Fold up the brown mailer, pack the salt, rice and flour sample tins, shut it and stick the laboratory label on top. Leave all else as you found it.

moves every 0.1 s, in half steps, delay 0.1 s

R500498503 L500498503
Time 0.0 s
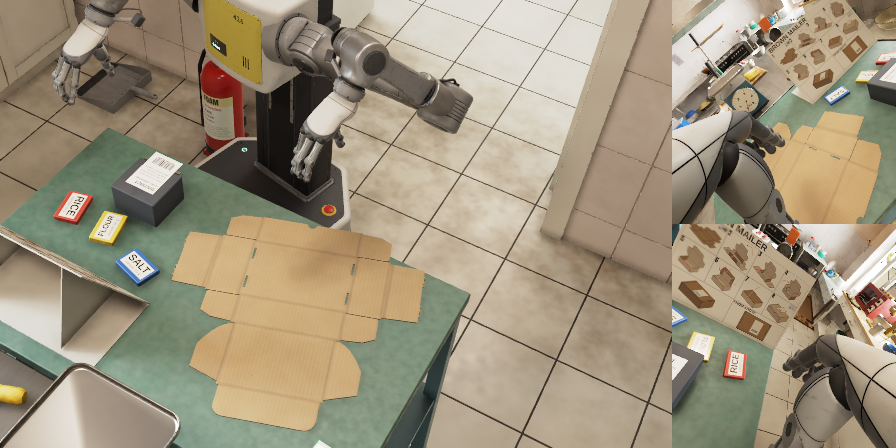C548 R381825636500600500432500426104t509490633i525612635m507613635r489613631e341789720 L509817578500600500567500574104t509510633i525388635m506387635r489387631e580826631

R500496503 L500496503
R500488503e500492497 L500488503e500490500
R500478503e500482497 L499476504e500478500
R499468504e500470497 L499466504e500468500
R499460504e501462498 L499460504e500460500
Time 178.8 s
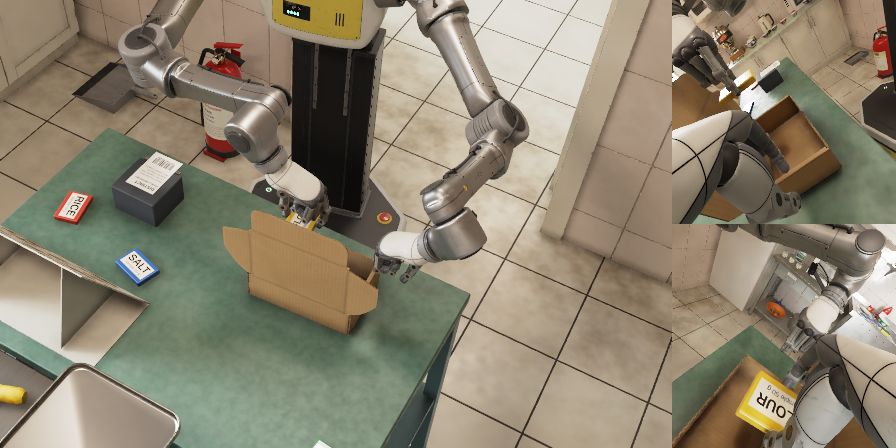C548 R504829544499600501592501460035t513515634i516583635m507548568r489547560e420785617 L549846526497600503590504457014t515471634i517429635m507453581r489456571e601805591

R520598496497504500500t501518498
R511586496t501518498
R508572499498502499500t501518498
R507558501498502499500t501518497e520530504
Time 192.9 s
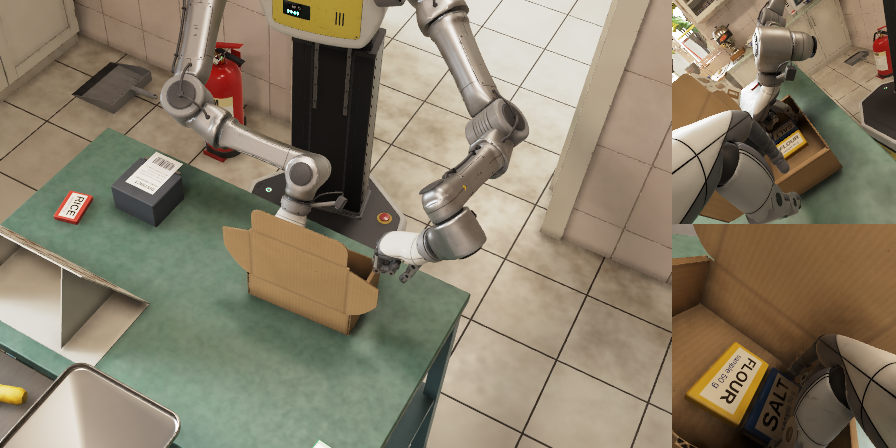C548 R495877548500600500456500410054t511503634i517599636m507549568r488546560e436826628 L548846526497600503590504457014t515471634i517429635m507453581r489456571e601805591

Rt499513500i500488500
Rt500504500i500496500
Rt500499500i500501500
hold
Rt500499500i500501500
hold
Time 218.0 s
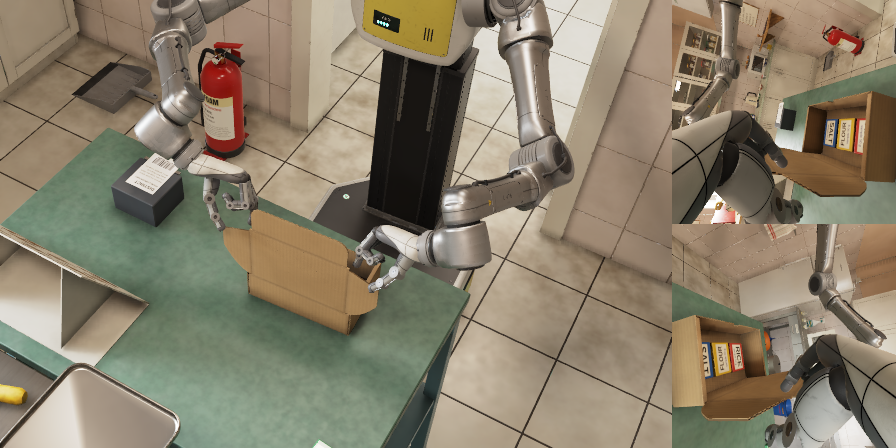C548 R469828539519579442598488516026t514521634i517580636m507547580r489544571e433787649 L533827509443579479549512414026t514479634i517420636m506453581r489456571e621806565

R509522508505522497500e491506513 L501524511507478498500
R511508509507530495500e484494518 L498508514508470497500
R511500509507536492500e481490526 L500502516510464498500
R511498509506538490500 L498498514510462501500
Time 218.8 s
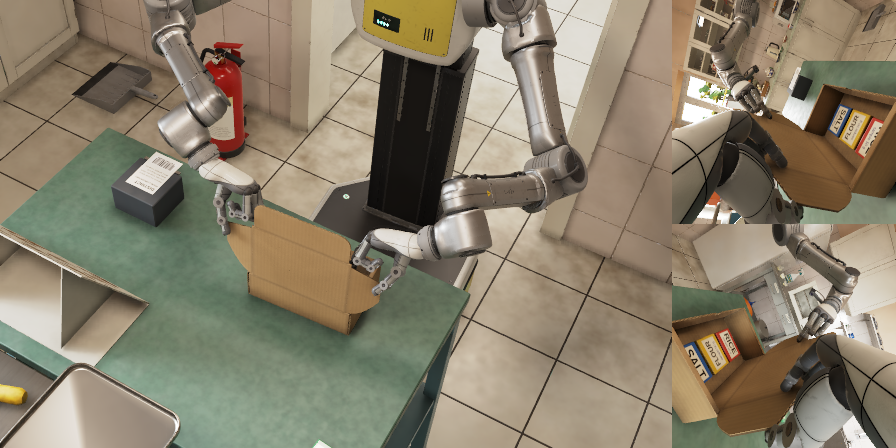C548 R471834541504583445595479475026t514521634i517580636m507547580r489544571e426785658 L533833512455583468579521442027t514480634i517420636m506453581r489456571e632817571

R510498506503530497500e495456503 L498500514504472501500i499500499
R510498506501530496500i499500500e497466500 L498500514504472501500t500498499
R513498506502528494500e499494502 L497500513504472501500t500497499
R516500506502530494500t500503500 L494498513504470501500
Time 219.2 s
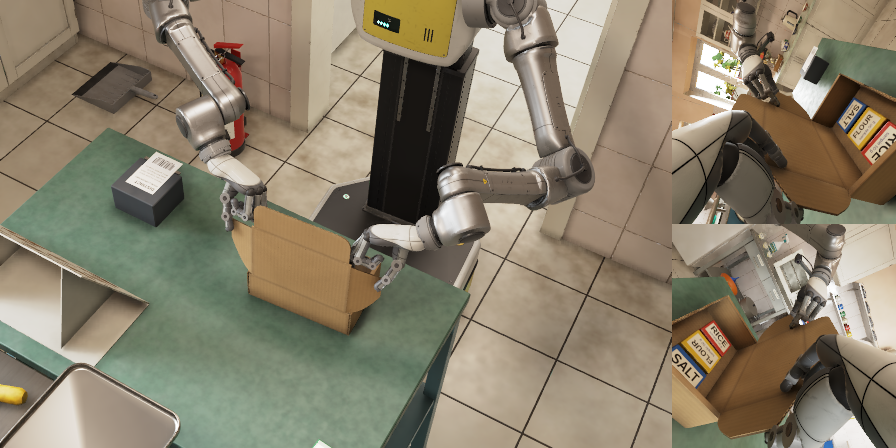C548 R473834542495585447587478456027t513520634i517580636m507547580r489544571e425776660 L533833514461585463589523460028t513481634i516420635m506453581r489456571e637821574

R518500507504534495500i499501500 L493498515503466500500t500495500i500502500m500500499
R517498504503538497500 L491498516504462498500t501491499i501506499m500500497r500500498
R514498502501540498500t501504500 L490498515504462498500t501487498i501510499m500500496r500500497
R510498501501532498500t501504499i500501500 L491498513503470500500t501489498r500500497
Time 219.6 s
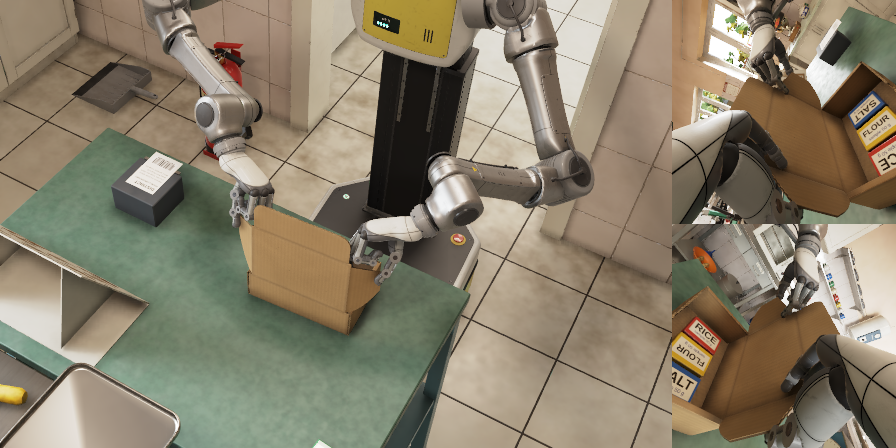C548 R476834543486586452574477437027t513520634i516580636m507547580r489544571e425787661 L532833516471586458595524482025t514479634i517423635m507453579r489456571e638826577

R506498500498518499500 L495500509500484500500t499504501i499494501m500500502r500500502
L499498504t499508501m500500502
Lt499509501i499490501m500500502
R500498503 Lt499505500i499492501m500500502
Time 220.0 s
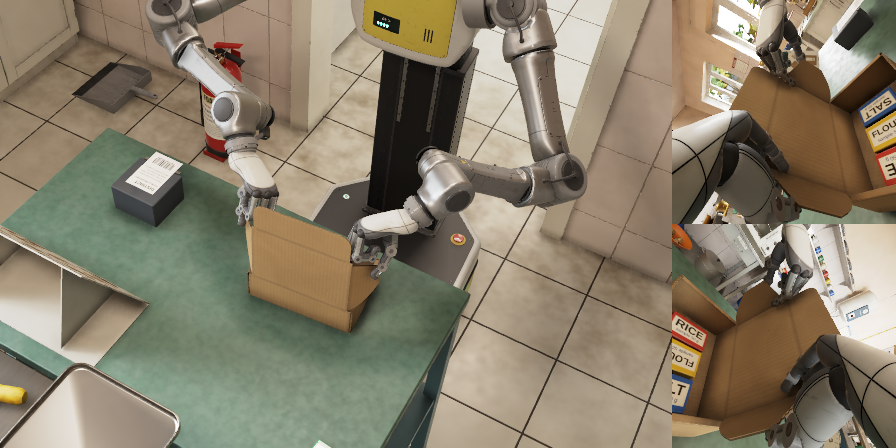C548 R477834543480587454564476427025t514522634i516580635m507547580r489544571e427795661 L531833517477587456597524496021t514477634i517426634m507453579r489457571e636829578

Li499493501
Lt500501501i499493501m500500501
Rt500501500 Li498493501
R498502509501504498500t500503501i500496500 L506502502502496501500t501495500i499501500
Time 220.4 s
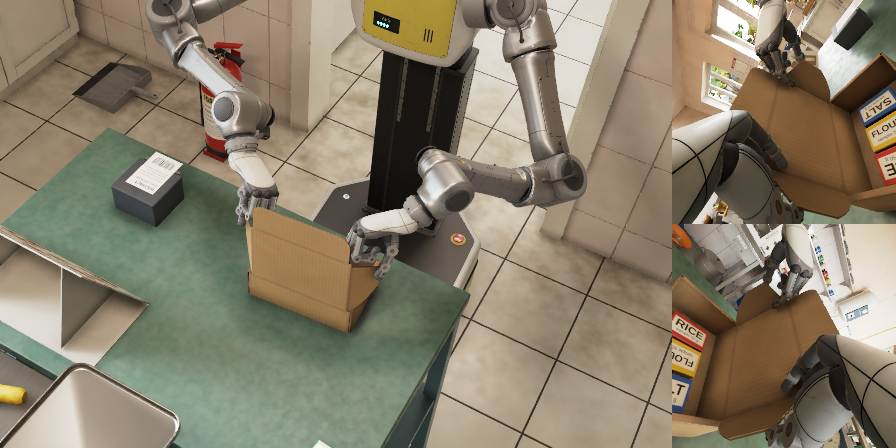C548 R477834543480587454564476427025t514522634i516580636m507547580r489544571e427795661 L531833517477587456597524496029t513482634i517421635m507453580r489456571e636829578

R496506520501508496500t501504501i500495500 L518506507503492503500t500497499i499504500
R496508523501508496500i500495500 L519508511503490503500i500506500
R501504514501506496500t501505500i500495500 L511504512504494501500i500505500
R506498505501502496500t500500499i500494500 L501500508504498501500t500494499i500505499
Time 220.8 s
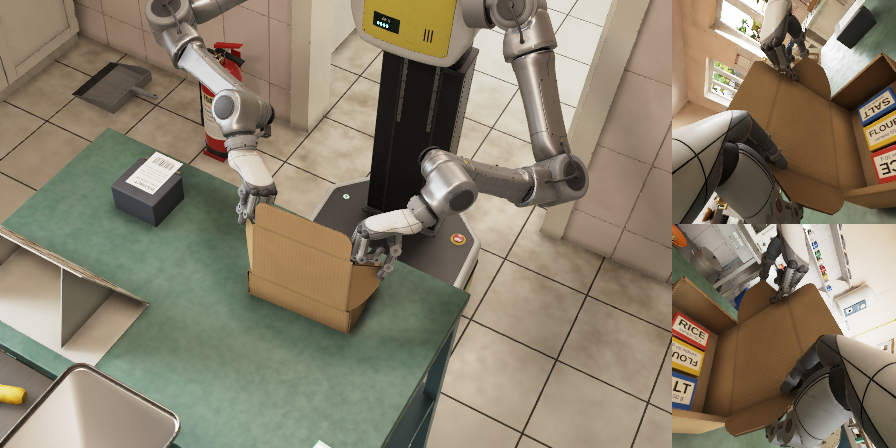C548 R476835546480587455561475424020t514525635i516577636m507547580r489544571e426797663 L534834518477587456597525500026t514480634i516422636m507453580r489456571e638831580

R509498502503500497500 L495498506504500501500t501483497i502515496m500500497r500500497
R510498501503498497500i500493500 L493498508506500500500t502473494i503523493
R511498502503498497500i500494500 L492496509506502500500t502472493i503524492m500500496r500500497
R513496500504500495500t500499500i500494499 L492496509t501478493i502518493m500500497r500500497
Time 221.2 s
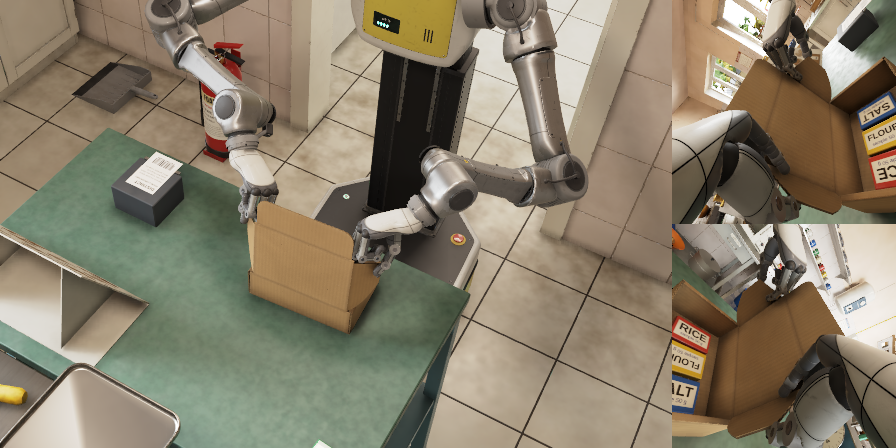C548 R477835546482588457560475424019t514524634i517571636m507547580r489544571e426797663 L533835519477588459597525501008t516469632i518435633m507453578r489456569e637831580

R513496500504500495500t500499500i501493499 L492496509504500501500t501482494i502515494m500500497r500500497
R513498498i501494500 L491498511506500500500t501482494m500500497r500500497
R513498498503498497500 L489496509506500500500t500482494i502513495m500500497r500499497
R514498496503502497500i500496500 L487498510503498500500t500482493i502513495m500500497r500499497
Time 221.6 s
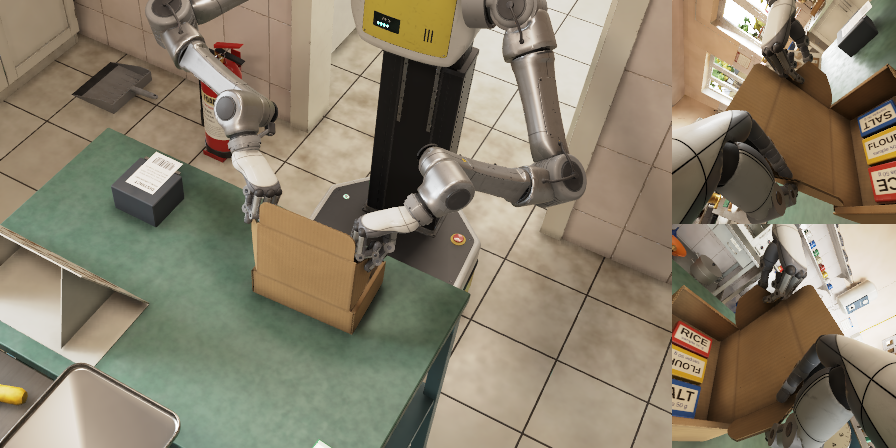C548 R480835546485590459560475424017t514521634i517563635m507547580r489544571e427796661 L532835521477590463597525501000t517461631i519444630m507453574r489456566e636830579

R515498495501508498500t500502500i500494500 L487498510502492501500t501482493i503515494m500500497r500499497
R516500493500516500500 L484498510500484500500t501482493m500500497r500499497
R519498490500524500500t501507499i501495498 L482498508500476500500t500482493i502515494m500499497
R520498488499528502500t502518497i503487494m500500497r500501498 L479498509500472500500t501480493r500499498
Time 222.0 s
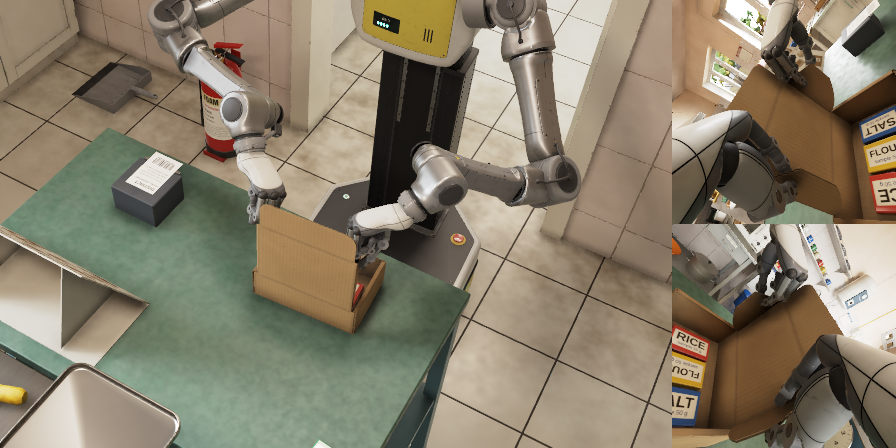C548 R482835545484591461555475420015t514521634i518558636m507547580r489543571e429798659 L529835522479590463597525507000t517459631i523446631m507453570r489455562e633832580

R520498488499530502500t502527494i504479489m500500496r500500497 L477498509500470500500t501479492i497514493m500499499r500499499
R513498490499524502500t503528492i504480489r500500497 L481500507498476499500t502478492i498515493
R507496495t502523492m500500497r500500497 Lt502479492i497516492
R503496500t502523493i503484492m500500497r500500497 Lt502479491i499517491
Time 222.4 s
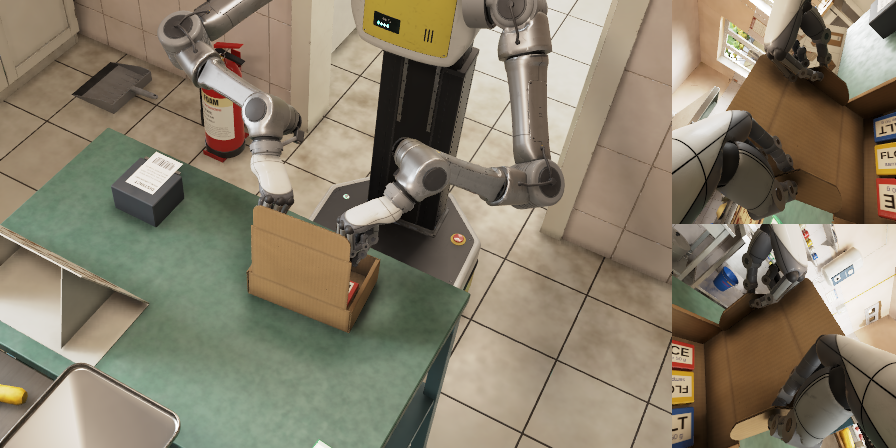C548 R485835542477591464540475412000t516532633i520546631m507547577r489543568e434805653 L525834523487591460594525525000t517458632i523446632m507452568r489454560e625836581

R502496501500502500500t501519494i503486494m500500497r500500497 Lt502478491i503517492
Rt500511497i501493498m500500497r500501497 Lt503478491i502517491
R502498501t500508498i501497499m500500497r500501497 Lt503479491
Rt500508498m500500497r500501497 Lt502479491
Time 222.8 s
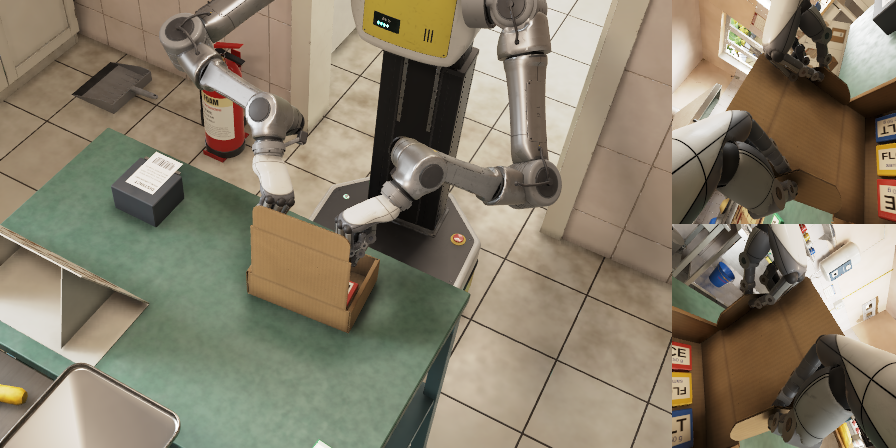C548 R485835542476591465538475411000t516532633i520545632m507547573r489544564e435805653 L525834523487590459593525526000t517458632i520445633m507452568r489454560e624836582

R499498504t500504499i500498499m500500499r500500499 L504500501t501489496i502509496
R495498509500496500500t500501500i499500500m500500502r500499502 L510500501500502500500t500499500i501500500
R490494512500492500500t500500499 L517494499500506500500t500501500i501499500
R485484514500490500500t500500499i500501500 L521486497500510500500i500499500
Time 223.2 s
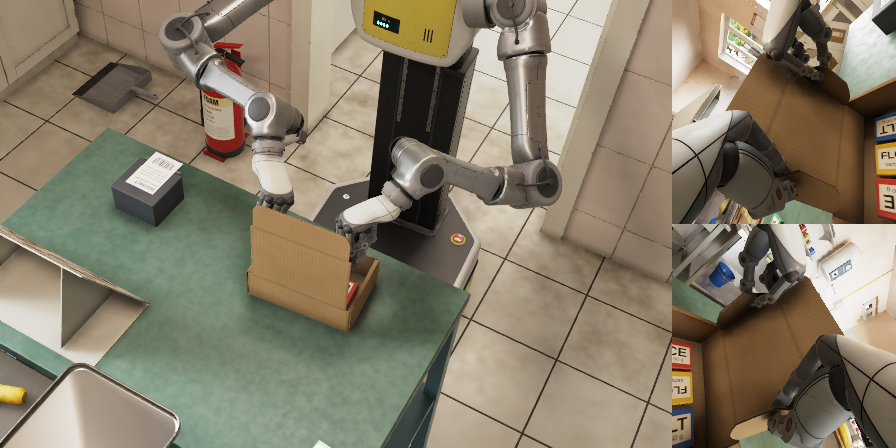C548 R485835543477591465539475411000t515530634i520546632m507547571r489544562e434805654 L526834523487590459594525525000t517459633i520445633m507452568r489454560e625836582

R483470514500488500500 L522470495500514503500t500500499i500499500
R484454513500486500500t500501500i500502500 L521454494500514503500i500499500
R482440511500486500500t499497500i499506500 L518440494500514500500t499503499i499495500m500500501r500500501
R485428508500488500500t499494500i497521502m500500503r500500503e479434509 L515428495500512500500t499508500i498487501m500502504r500502505
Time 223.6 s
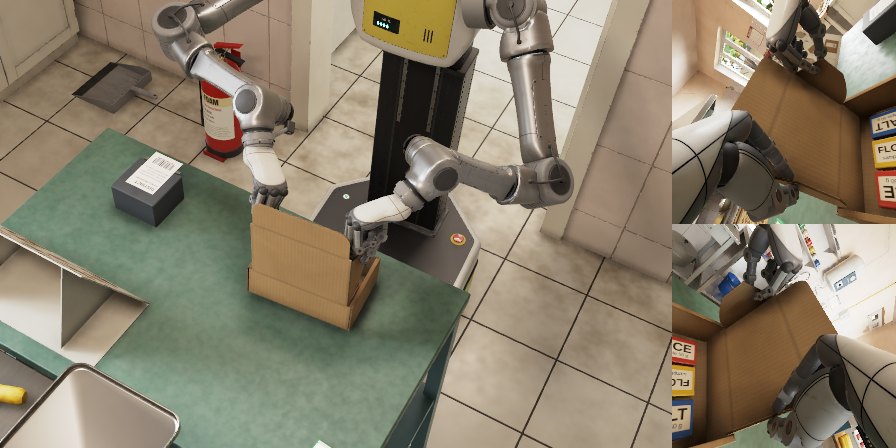C548 R482830545480591463546475415003t515528633i519548633m507547573r489544564e430799657 L529830522483590461595525517000t516463633i520442633m507452568r489454560e630832579

R493434505497500497500t499491500i497527501m500500505r500500505e490450499 L516436493506506502500t498513501i497481502m500501504r500503507
R505454504494518495500t499495501i498520502m500500502r500500505e505494491 L523460488518494507500t498514502i498482502m500501508r500503507
R515476505494532492500t500499501m500500502r500500504 L529484485528486511500t498512501i499487501m500500507r500501506
R520480504494538492500t500502500m500500502 L528488482529484512500m500500507r500500504
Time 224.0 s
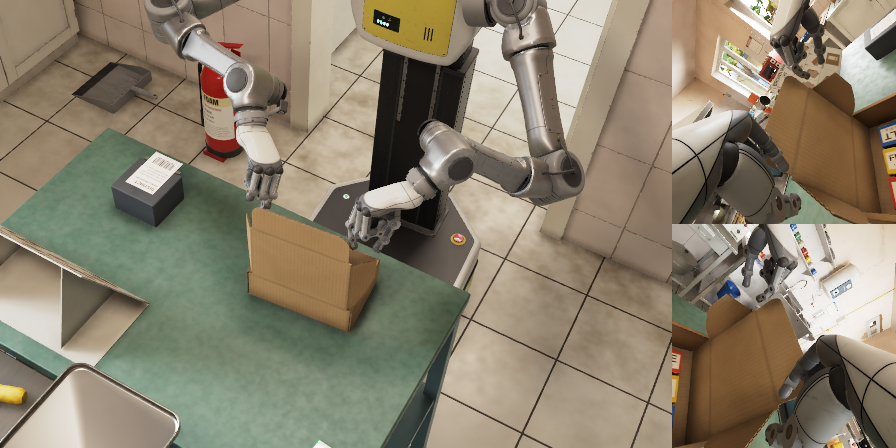C548 R480818546481590461545473415023t514520633i517573634m507547577r489543569e427791658 L533818520480592466595526515019t514474634i517424635m507453573r489457567e633824575

R520480504491540492500t501503500 L529490485529484512500
R519480506491540492500t501503500m500500502r500500501 L530490486528484513500r500500501
R519480506491540492500t501503500 L530490486529484512500e500504503
R519480506492542493500t501503500 L530490486528484511500r500500501
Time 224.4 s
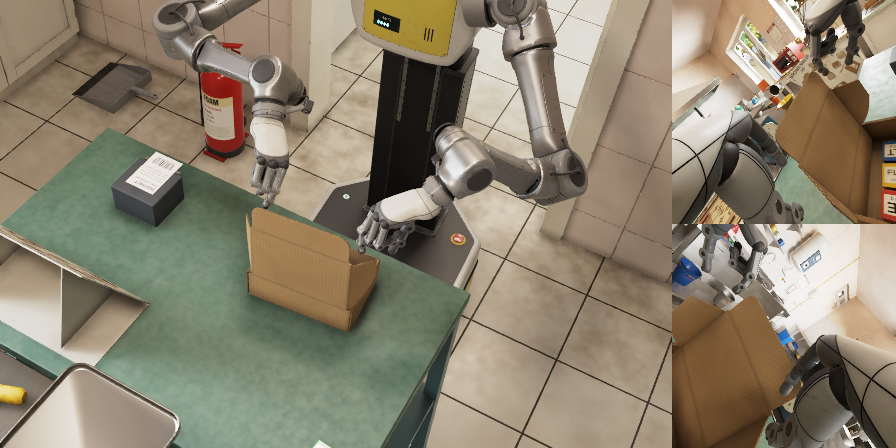C548 R484814546476589462520466408021t514523634i517575635m507547579r489543571e432797653 L539817517474595483590530532030t513481634i517418635m507453580r489457571e634823575

R519480503492542493500 L529492485528484511500
R519480503492540493500 L530492483528482511500
R520478501491540492500 L527492478528484511500
R521478500491540492500e550504451 L518494470525486511500
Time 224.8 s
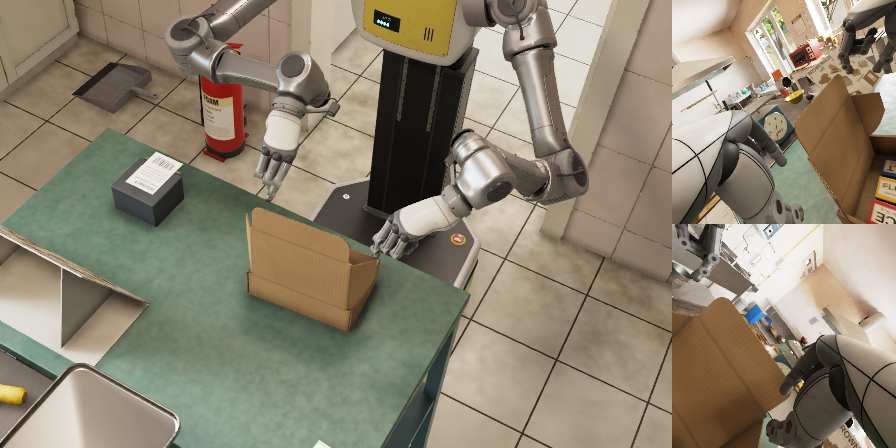C548 R487810547471589464491460409018t515526634i517575635m507546579r489543571e440801645 L544815514468595499583529548030t513482634i517418635m507453580r489457571e635823575

R526476485492538493500e558490442 L504498464519490508500
R531472461494534495500 L492502467
R534470439495526496500 L490500475
R533474434 L493500489
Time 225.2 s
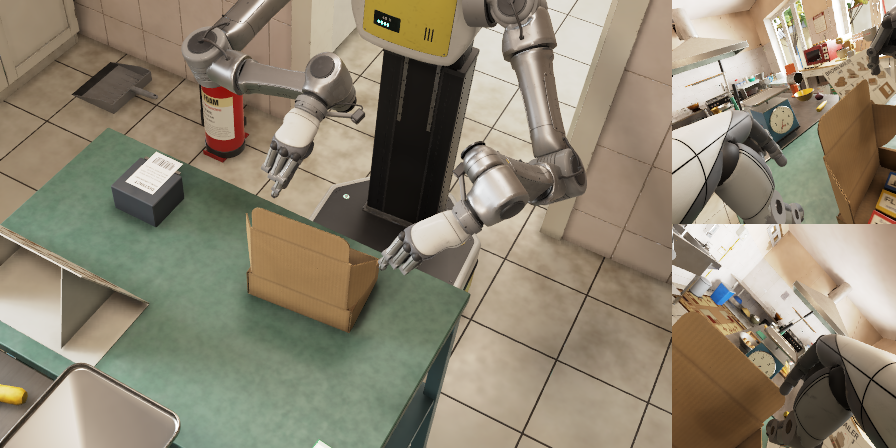C548 R492805543467589468466457416018t515526634i517575635m507546579r489543571e452800634 L546815508462592510578526557030t513482634i517418635m507453580r489457572e633821574

R527478441
R520482452
R512488468
R505494485
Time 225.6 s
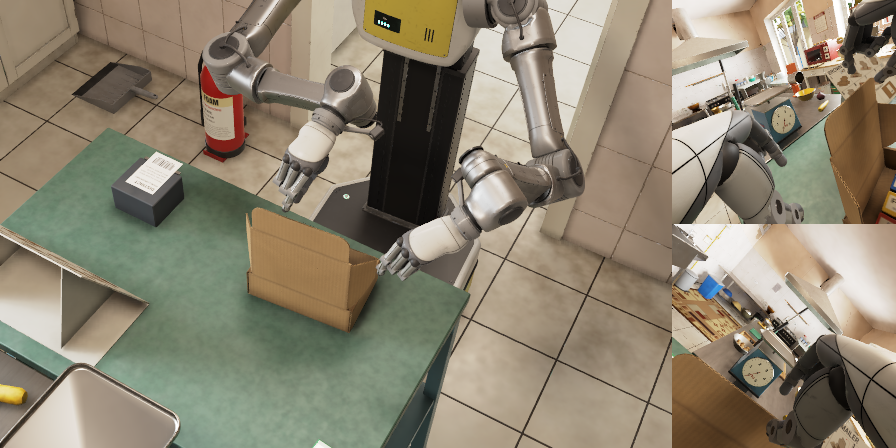C548 R498801530466589469461457419018t515526634i517575635m507546579r489543571e463795624 L545815506462592509578526557030t513482634i517418635m507453580r489457572e632821573

hold
hold
hold
hold
